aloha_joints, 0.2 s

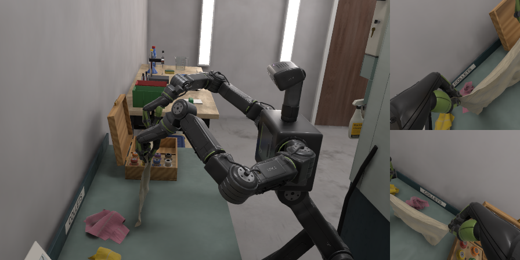R joints 119 36 -100 94 -92 60 -120, 561 -77 282, 4 25 -97, 99 13 7, 0, tips 16 45 124, 23 51 126, 6 45 124, -10 43 56, -22 42 51. L joints 93 43 -63 98 -113 88 -139, 559 182 271, 8 -1 -100, -98 16 -8, 0, tips 13 -40 125, 24 -46 124, 6 -49 126, -10 -43 56, -22 -42 51. Torso joints 397. Base. Camera 484 1286 792, -7 -93 -35, -100 5 7
[1.617, 0.745, -1.092, 1.712, -1.978, 1.536, -2.428, 0.00, 0.013, -0.040, 0.125, 0.024, -0.046, 0.124, 0.006, -0.049, 0.126, -0.010, -0.043, 0.056, -0.022, -0.042, 0.051, 2.078, 0.627, -1.744, 1.641, -1.603, 1.050, -2.102, 0.00, 0.016, 0.045, 0.124, 0.023, 0.051, 0.126, 0.006, 0.045, 0.124, -0.010, 0.043, 0.056, -0.022, 0.042, 0.051, 0.397, 0.000, 0.000, 0.000]

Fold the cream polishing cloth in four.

[1.583, 0.795, -1.091, 1.821, -1.980, 1.539, -2.371, 0.00, 0.019, -0.075, 0.107, 0.018, -0.032, 0.117, 0.004, -0.032, 0.116, -0.010, -0.042, 0.056, -0.021, -0.041, 0.051, 2.077, 0.671, -1.758, 1.753, -1.653, 1.041, -2.020, 0.00, 0.019, 0.075, 0.108, 0.019, 0.033, 0.118, 0.004, 0.033, 0.116, -0.010, 0.043, 0.056, -0.022, 0.041, 0.051, 0.397, 0.000, 0.000, 0.000]
